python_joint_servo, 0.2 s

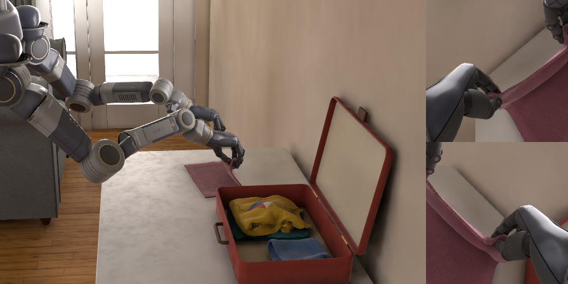R joints 4 51 -56 60 10 -43 37, 684 31 82, 31 10 -95, 90 28 32, 0, tips 7 48 121, 18 56 125, 4 62 128, -12 52 122, -27 53 109. L joints 45 47 -71 80 23 -44 25, 657 206 92, 32 -4 -94, -94 12 -33, 0, tips 12 -46 121, 18 -56 126, 4 -58 126, -12 -50 121, -28 -52 109. Torso joints 550. Base. Camera 366 -1838 858, 13 93 -35, 99 -13 2
right.servo_j([0.074, 0.884, -0.975, 1.041, 0.178, -0.759, 0.638])
right.gripper.move(0.000)
right.move_thumb(0.007, 0.048, 0.121)
right.move_index(0.018, 0.056, 0.125)
right.move_middle(0.004, 0.062, 0.128)
right.move_ring(-0.012, 0.052, 0.122)
right.move_little(-0.027, 0.053, 0.109)
left.servo_j([0.791, 0.820, -1.232, 1.400, 0.409, -0.766, 0.430])
left.gripper.move(0.000)
left.move_thumb(0.012, -0.046, 0.121)
left.move_index(0.018, -0.056, 0.126)
left.move_middle(0.004, -0.058, 0.126)
left.move_ring(-0.012, -0.050, 0.121)
left.move_little(-0.028, -0.052, 0.109)
torso.move(0.550)
base.move(0.000, 0.000, 0.000)

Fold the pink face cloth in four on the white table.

right.servo_j([0.109, 0.825, -0.986, 1.099, 0.120, -0.727, 0.646])
right.move_thumb(0.020, 0.074, 0.106)
right.move_index(0.020, 0.036, 0.116)
right.move_middle(0.005, 0.046, 0.120)
right.move_ring(-0.012, 0.051, 0.122)
left.servo_j([0.845, 0.726, -1.246, 1.471, 0.291, -0.754, 0.462])
left.move_thumb(0.019, -0.074, 0.106)
left.move_index(0.020, -0.036, 0.116)
left.move_middle(0.005, -0.047, 0.120)
